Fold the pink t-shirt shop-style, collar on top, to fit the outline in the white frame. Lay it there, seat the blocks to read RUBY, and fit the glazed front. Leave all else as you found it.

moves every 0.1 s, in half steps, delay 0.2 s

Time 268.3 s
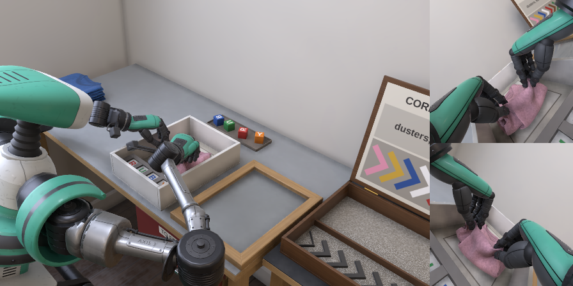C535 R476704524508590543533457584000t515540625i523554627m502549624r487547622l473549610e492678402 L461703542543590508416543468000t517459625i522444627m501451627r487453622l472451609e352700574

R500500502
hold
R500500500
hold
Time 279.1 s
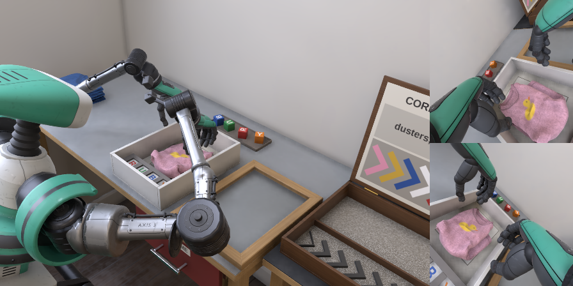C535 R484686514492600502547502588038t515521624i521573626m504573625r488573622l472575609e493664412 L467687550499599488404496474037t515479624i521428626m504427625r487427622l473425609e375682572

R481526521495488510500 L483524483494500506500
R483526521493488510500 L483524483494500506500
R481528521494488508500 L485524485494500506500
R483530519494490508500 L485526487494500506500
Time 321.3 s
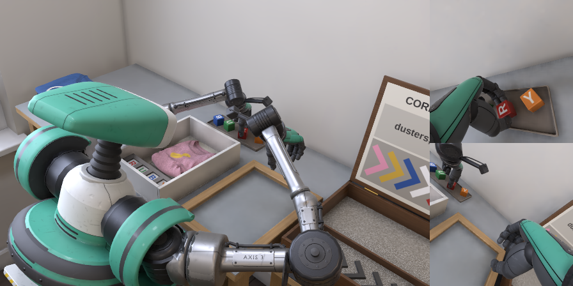C535 R543681490505600506562492578034t515522625i521571625m504571625r487571621l472574609e545664390 L525713582499600499473499404026t515476624i524436625m507435625r490460564l479461558e436683544

Lr500500497l500500498
hold
Lr500500497l500500498
L498490500500502500500
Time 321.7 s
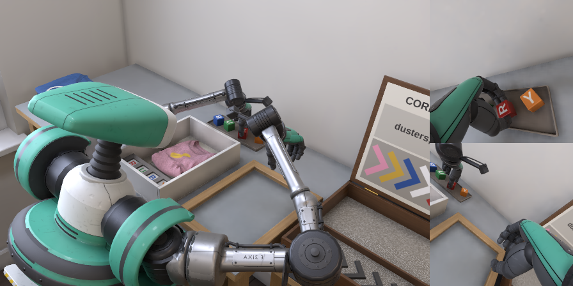C535 R543681490505600506562492578034t515522625i521571625m504571625r487571621l472574609e545664390 L525713582499600499473499404026t515476624i524436625m507435625r490460560l479460555e436683544

L498474500r500499497l500499498
L498458498502504498500
L498452498
L496452498500504500500r499499499l500499499
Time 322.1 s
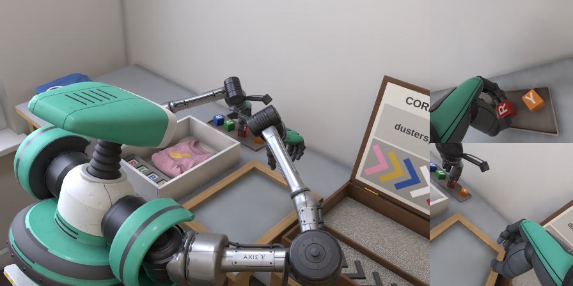C535 R543681490505600506562492578034t515522625i521571625m504571625r487571621l472574609e545664390 L524709582500600500472500404026t515476624i524436625m507435625r490459557l478460552e436682544

L496456496500504500500e498474504
L494458494500508500500
L490462495500514500500r500498499l500499499
L486462491500518500500
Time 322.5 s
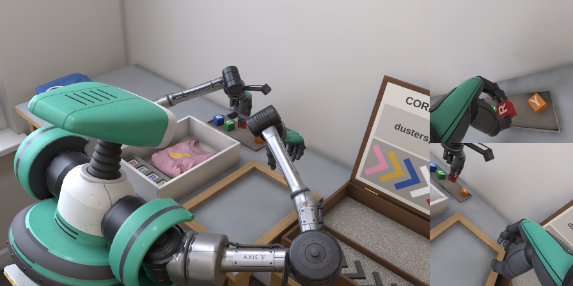C535 R543681490505600506562492578034t515522625i521571625m504571625r487571621l472574609e545664390 L524700581500600500468500405026t515476624i524436625m507435625r490458556l478459552e435677545

L481464487500520500500
L475466483500522500500
L469466482500524500500
L465470478500524500500
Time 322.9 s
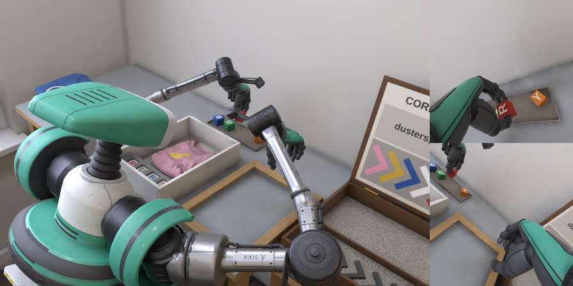C535 R543681490505600506562492578034t515522625i521571625m504571625r487571621l472574609e545664390 L520693579500600500456501410026t515476624i524436625m507435625r490457556l478458551e430676548

L461474476500526500500
L461480476498526500500
L461486478498526500500
L463492478498528502500
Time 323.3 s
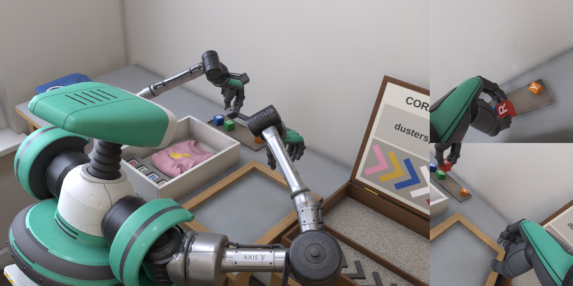C535 R543681490505600506562492578034t515522625i521571625m504571625r487571621l472574609e545664390 L513687574501600501440501420026t515476624i524436625m507435625r490457556l478458551e422678552

L463496478500528502500
L465496478500528500500e455506512
L463496478498528500500
L461498476498530500500
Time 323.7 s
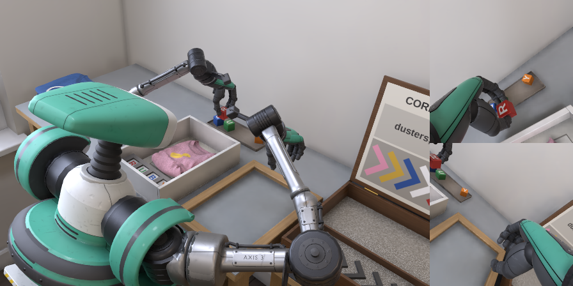C535 R543681490505600506562492578034t515522625i521571625m504571625r487571621l472574609e545664390 L506686569500600501426501433026t515476624i524436625m507435625r490457556l478458551e413680554

L461498476498530500500
L461496478500530500500
L461498478500530500500
L459498476500530500500
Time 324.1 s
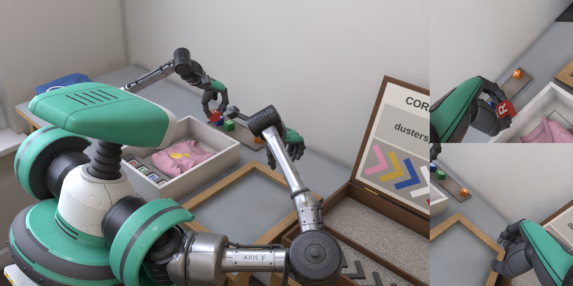C535 R542681490505600506562492578034t515522625i521571625m504571625r487571621l472574609e545664390 L498686565501600500414501449026t515476624i524436625m507435625r490457556l478458551e404682556

L459498476498530502500
L459496476498530502500t502487497i499506499m499505498
L459498476498530500500
L459498474500530500500
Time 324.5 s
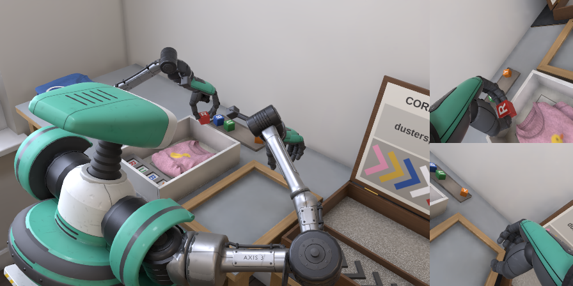C535 R542681490505600506562492578034t515522625i521571625m504571625r487571621l472574609e545664390 L490686560500600500405500469026t515476624i524436625m507435625r490457556l478458551e396683556

L457500474500530500500
L457498474500530500500
L457500474498530502500
L457500474498530502500e462496494
